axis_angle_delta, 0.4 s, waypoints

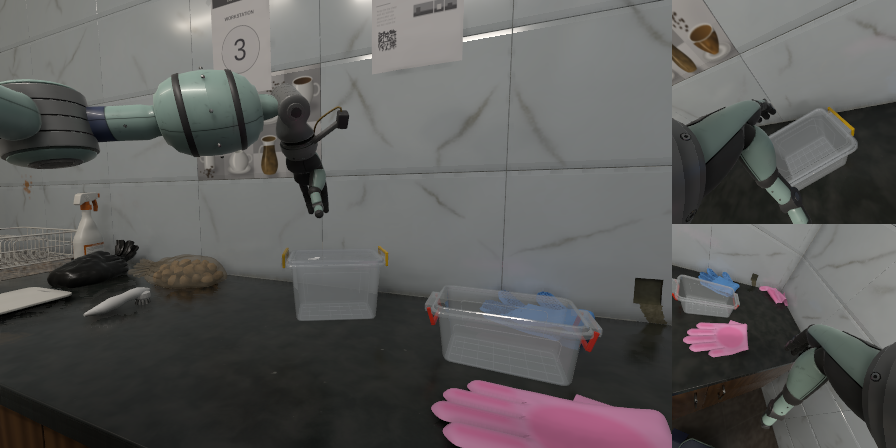R 447 77 1151, 0 0 -100, 100 0 0, 96, tips 15 -12 123, 21 106 124, 4 106 125, -13 107 122. L 512 654 1070, 14 -7 -99, -38 -92 1, 96, tips 15 36 106, 21 -129 107, 4 -130 109, -13 -131 105. Camera 298 60 1117, 38 92 -9, 93 -38 -1

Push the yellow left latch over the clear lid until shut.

right position: 0.0 0.0 0.0
left position: -4.5 -6.3 3.9; rotation: -0.02 0.04 -1.00 7.2; thumb: 0.0 0.0 0.0; index: 0.0 0.1 0.0; middle: 0.0 0.0 0.0; ring: 0.0 0.0 0.0
